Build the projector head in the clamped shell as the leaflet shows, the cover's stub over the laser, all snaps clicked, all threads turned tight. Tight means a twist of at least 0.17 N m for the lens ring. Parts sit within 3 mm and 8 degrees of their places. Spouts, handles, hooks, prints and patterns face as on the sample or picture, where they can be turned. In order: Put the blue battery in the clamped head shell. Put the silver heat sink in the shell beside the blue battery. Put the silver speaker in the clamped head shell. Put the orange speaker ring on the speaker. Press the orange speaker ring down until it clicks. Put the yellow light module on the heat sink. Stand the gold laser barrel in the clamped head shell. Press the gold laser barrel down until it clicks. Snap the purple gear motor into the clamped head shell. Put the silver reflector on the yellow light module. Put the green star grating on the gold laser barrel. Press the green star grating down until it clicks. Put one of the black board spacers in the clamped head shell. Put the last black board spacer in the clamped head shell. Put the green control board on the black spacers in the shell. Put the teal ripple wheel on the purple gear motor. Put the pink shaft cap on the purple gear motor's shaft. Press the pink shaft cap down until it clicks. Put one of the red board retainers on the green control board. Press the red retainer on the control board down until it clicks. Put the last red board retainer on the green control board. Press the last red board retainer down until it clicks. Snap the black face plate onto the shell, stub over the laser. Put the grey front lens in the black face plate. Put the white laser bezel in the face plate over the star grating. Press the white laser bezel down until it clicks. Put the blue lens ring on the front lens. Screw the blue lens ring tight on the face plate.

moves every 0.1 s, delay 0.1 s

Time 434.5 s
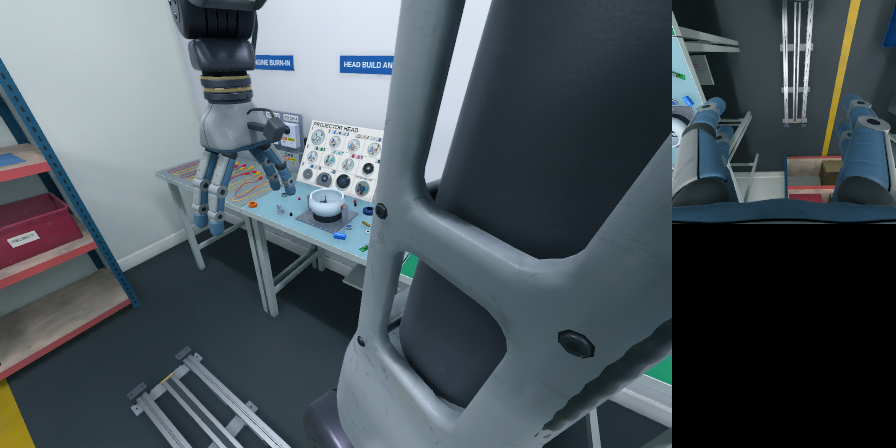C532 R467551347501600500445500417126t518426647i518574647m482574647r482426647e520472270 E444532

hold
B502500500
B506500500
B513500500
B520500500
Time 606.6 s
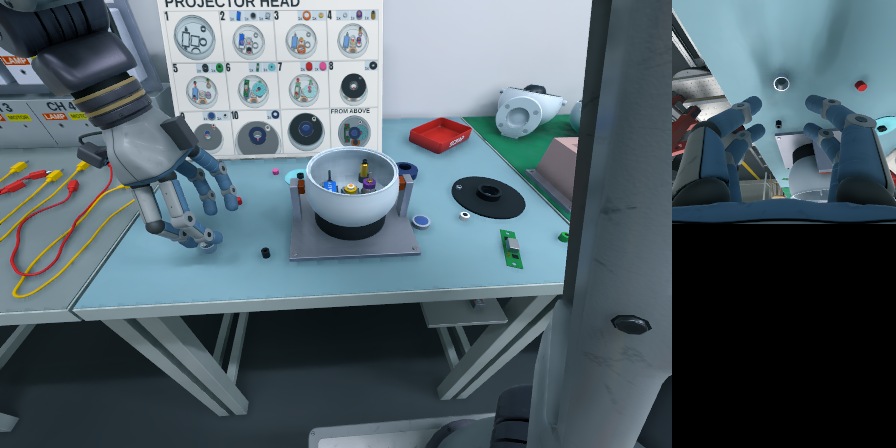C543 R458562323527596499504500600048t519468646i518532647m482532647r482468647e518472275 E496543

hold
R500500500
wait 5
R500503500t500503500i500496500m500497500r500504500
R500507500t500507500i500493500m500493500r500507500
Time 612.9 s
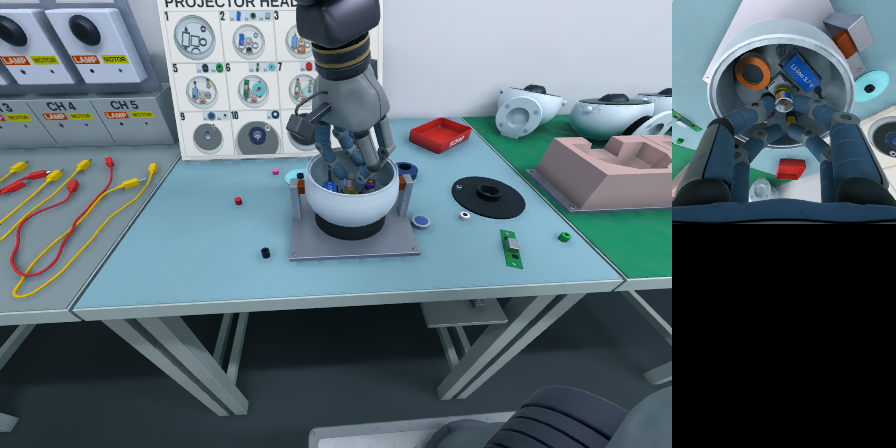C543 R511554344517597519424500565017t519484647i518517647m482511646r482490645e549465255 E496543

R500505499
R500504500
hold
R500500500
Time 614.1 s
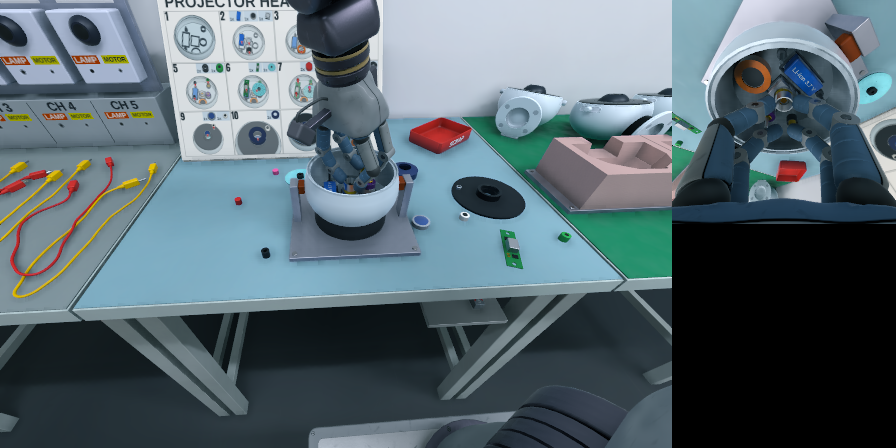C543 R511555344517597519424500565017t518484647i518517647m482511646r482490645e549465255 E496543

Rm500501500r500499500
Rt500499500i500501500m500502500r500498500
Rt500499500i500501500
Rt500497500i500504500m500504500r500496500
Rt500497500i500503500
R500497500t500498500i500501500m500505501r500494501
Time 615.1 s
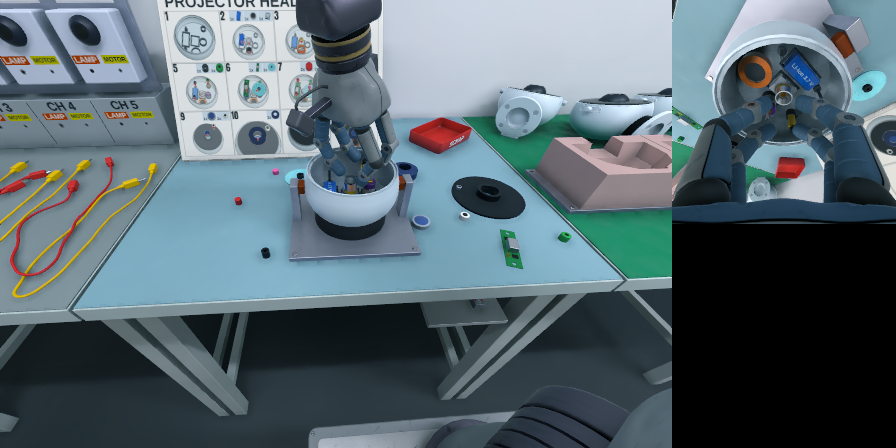C543 R511550344517597519423500564024t518480647i518520647m482519646r482482647e550465253 E496543

R500485501m500501500
R500490500
hold
R500499500
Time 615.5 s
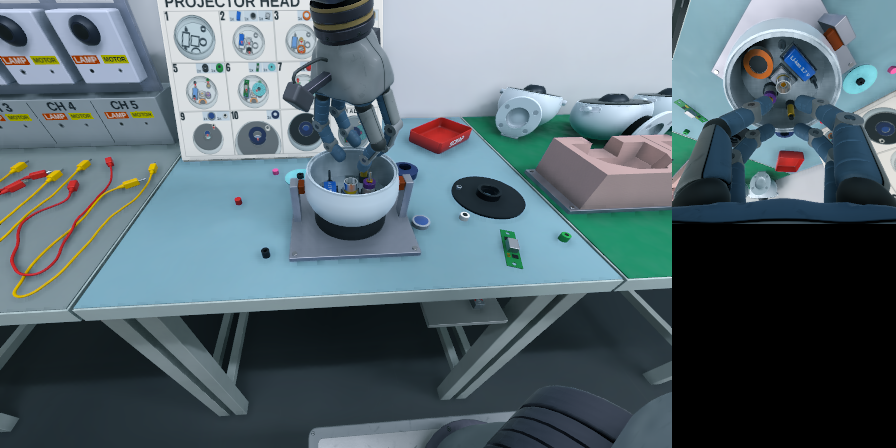C543 R511545344517597519423500564024t519480647i518520647m482519646r482481646e550466252 E496543

hold
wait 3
R505497499500502499500t500497500i500503500m500504500r500496500
R512494498500504499500t500493500i500506500m500507500r500493500
R523490496501506500500t500492500i500508500m500508500r500492500
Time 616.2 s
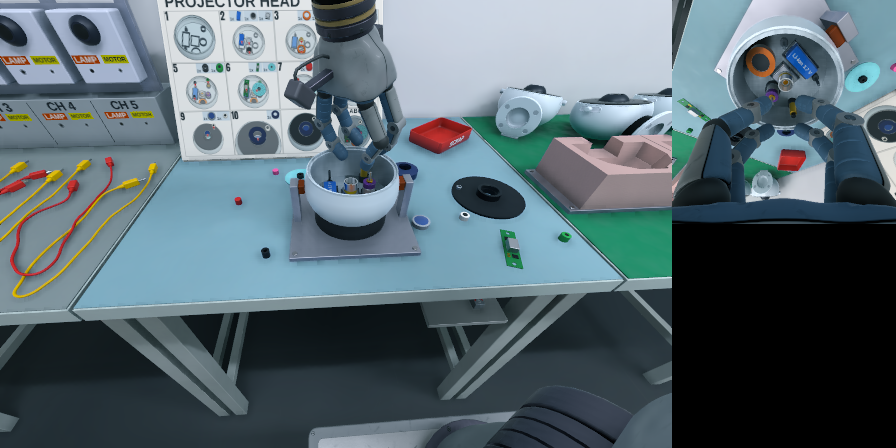C543 R512544344518597519425501566027t518478647i518521647m482521646r482479646e551466252 E496543

R533488495501507499500r500494500
R537491494501507499500
R537496494501507499500
R536501493501511498500
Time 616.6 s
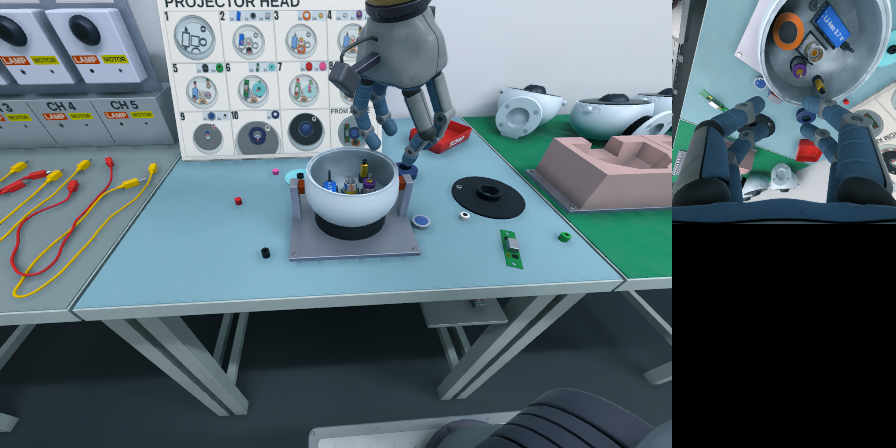C543 R526540342520596519432500573041t518472647i518528647m482528647r482472647e554466245 E496543

R535505493501514497500
R540510493501515497500
R547515492501514498500
R550517492501514498500
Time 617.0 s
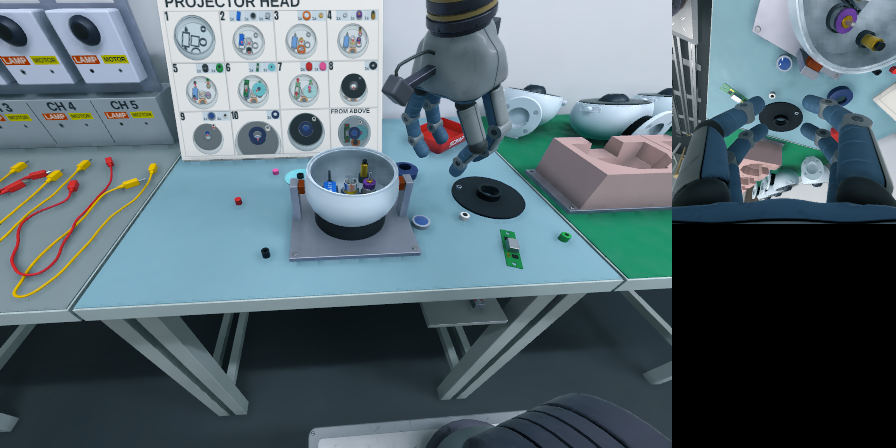C543 R547545338527595515450501586041t518472647i518529647m482528647r482472647e554467238 E496543

R550517491501514497500
R550518491501514497500
R549518492501513497500
R549517492501513497500
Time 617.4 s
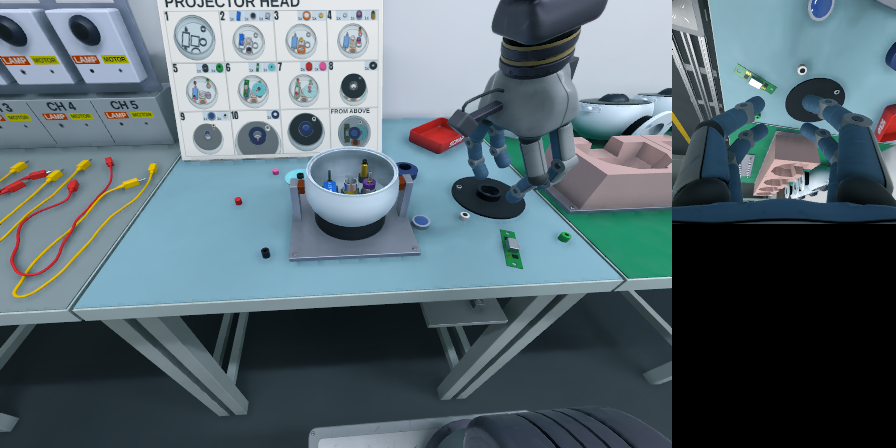C543 R566551334532594511466501594041t518472647i518529647m482528647r482472647e551467236 E496543

R549517492501513497500
R548517492500513497500
R544516492500512497500
R535512494500510497500
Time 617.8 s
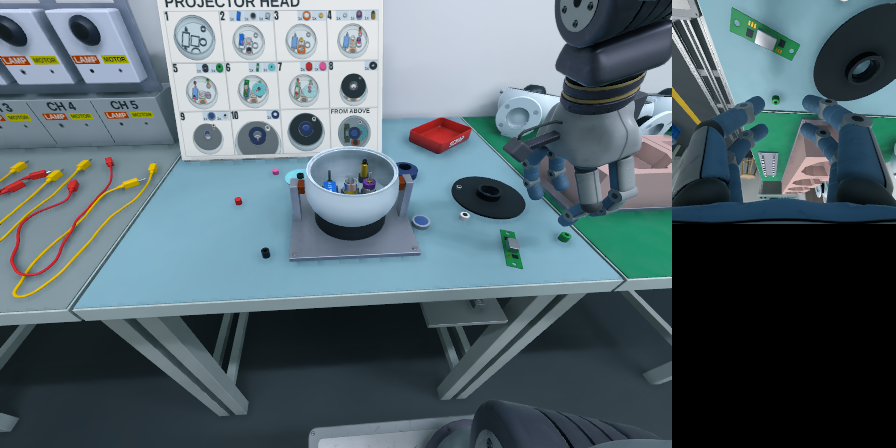C543 R589559330537593504487501599041t518472647i518529647m482528647r482472647e546466241 E496543

R525508496500507497500
R513505499
R505502500500501499500
hold
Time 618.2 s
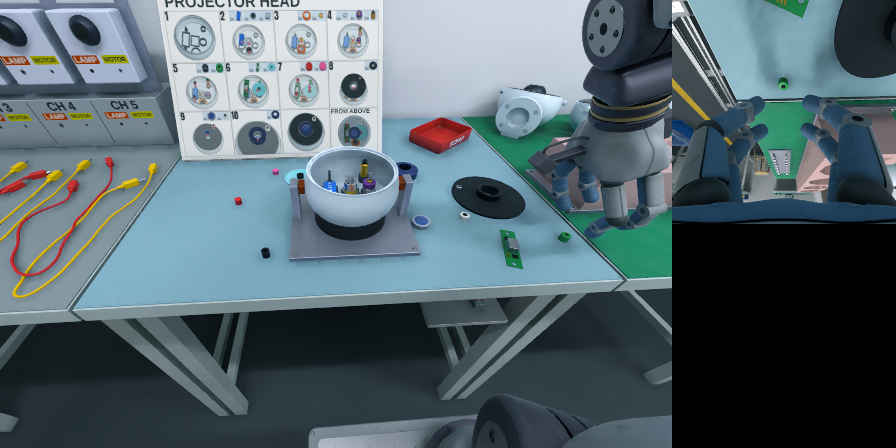C543 R597562329539592501494501600041t518472647i518529647m482528647r482472647e546466244 E496543

hold
hold
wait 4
R500503500t500504500i500495500m500497500r500503500
R501508500t500507500i500492500m500493500r500507500
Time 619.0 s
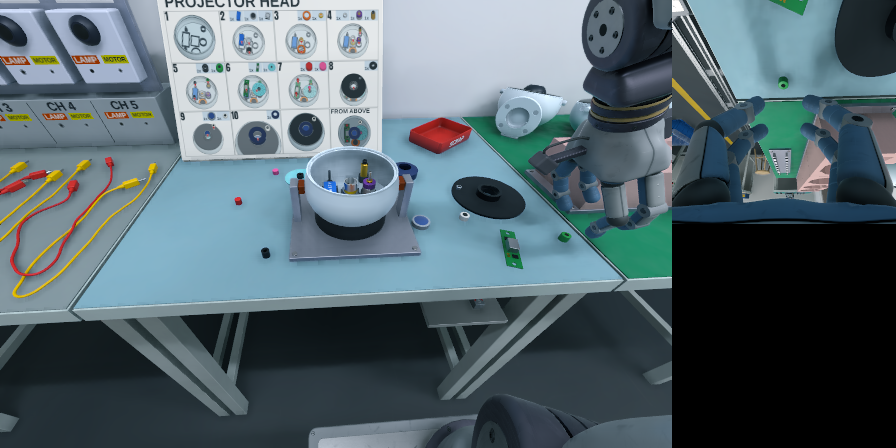C543 R597562329539592501494501600041t518472647i518529647m482528647r482472647e546466244 E496543

R501513500t500510500i500494500m500490500r500510500
R501515500t500505500i500494499m500495500r500505500
R500516500t500505500i500495500m500495500r500505500
R500514500t500504499i500493498m500495499r500505499
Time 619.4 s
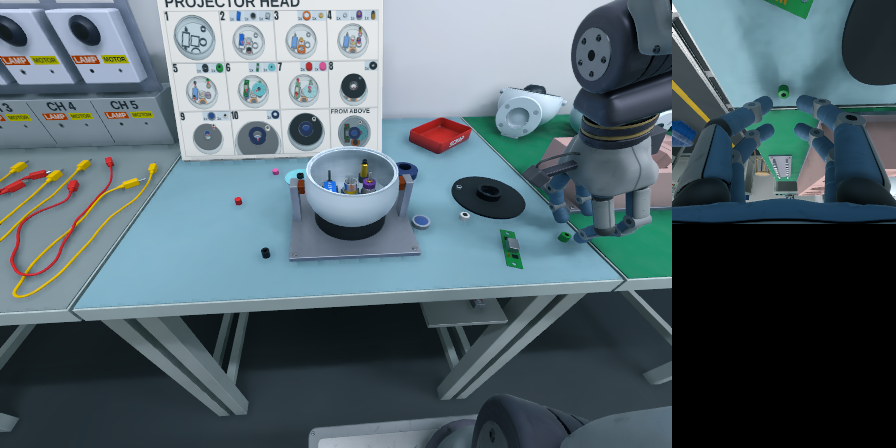C543 R597568329539592501494501600024t518480647i518521647m482520647r482480647e547466247 E496543

R500508500t500511496i500484495m500485495r500515495
R500504500t500501500i500499500m500499500r500501500
Rt500498501
Rt500495502i500506502
